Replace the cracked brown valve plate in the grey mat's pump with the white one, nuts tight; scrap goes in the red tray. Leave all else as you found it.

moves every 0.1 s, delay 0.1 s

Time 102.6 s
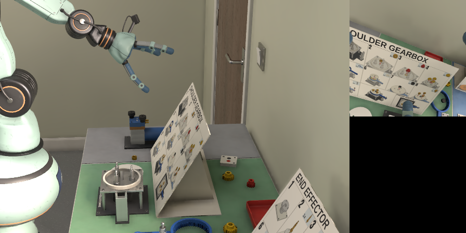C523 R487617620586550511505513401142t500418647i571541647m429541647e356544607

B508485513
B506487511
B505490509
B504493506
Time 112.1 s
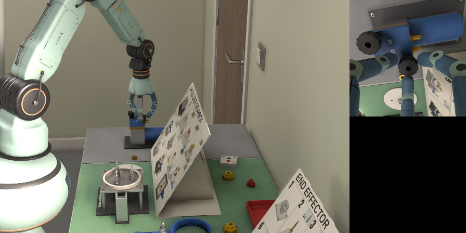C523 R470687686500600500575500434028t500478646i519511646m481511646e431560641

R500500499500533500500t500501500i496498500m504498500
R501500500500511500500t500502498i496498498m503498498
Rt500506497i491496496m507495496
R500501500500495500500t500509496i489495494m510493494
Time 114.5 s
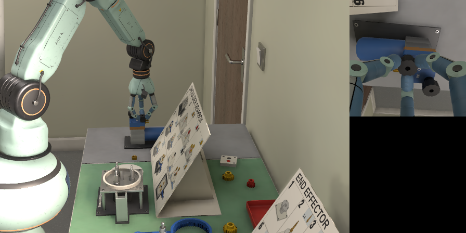C523 R470687686500600500403500525021t500482646i516510646m483509646e431560641

R500499500500442499500i491492495m513495494
R499499500500447499500
R500500500500466500500
R500499499500488500500
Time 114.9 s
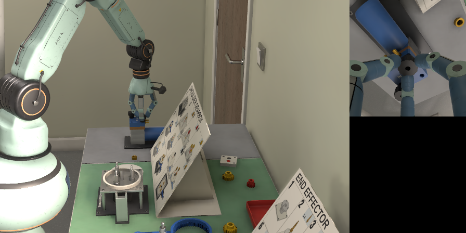C523 R470687686500600500415500447021t500481646i517509646m484509646e431560641

Rt500508497i493493496m510496495
Rt500507497i494494497m509496496
Rt500506498i495495497m507497497
Rt500502499i498499499m502499499
R500500500500499500500t500499500i501501500m499501500
Rt500497500i503502500m498502500
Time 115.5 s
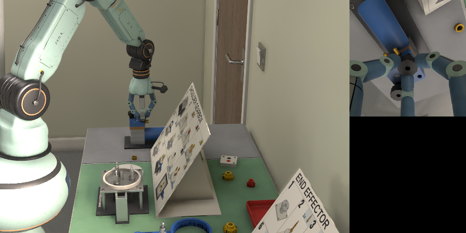C523 R470687686500600500418500443022t500481647i517509646m483509646e431560641

R500500500500503500500t500497500m497502500
R500500500500523500500
R500500500500545500500t500498500i502501500m498501500
R500500500500555500500
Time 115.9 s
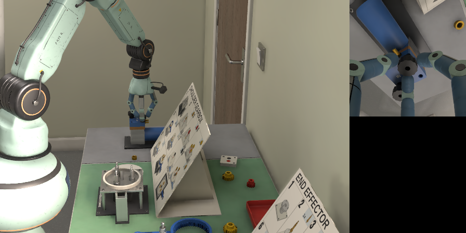C523 R470687686500600500411500455029t500477647i520511646m481511646e431560641

R500500500500556501500m499501500
R500500500500557501500t500499500
R500500500500558500500
R500500500500557500500i500501500
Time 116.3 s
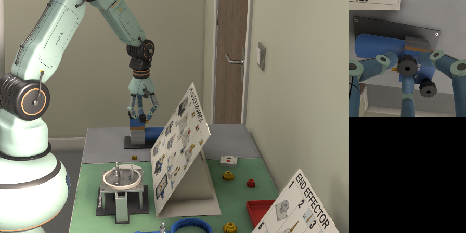C523 R470687685500600500407500538032t500476647i521512646m479512647e431560641

R500500500500556500500
R501500500500556500500
R500500500500557500500
R500500499500558500500
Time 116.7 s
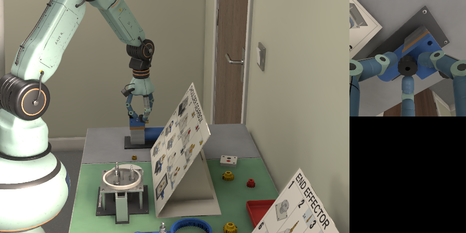C523 R470687686500600500468500595033t500476647i521512646m479512647e431560641

R500500500500557500500
R500500500500557500500
R500501500501557500500
R500500500501557500500
